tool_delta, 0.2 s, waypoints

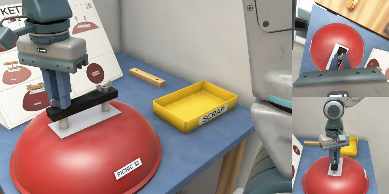R -157 257 435, 0 100 -1, -94 1 34, 14. Base. Camera 408, 1 49 87, 100 -2 0

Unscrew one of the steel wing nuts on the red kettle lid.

R499500500500500444486 B500500500
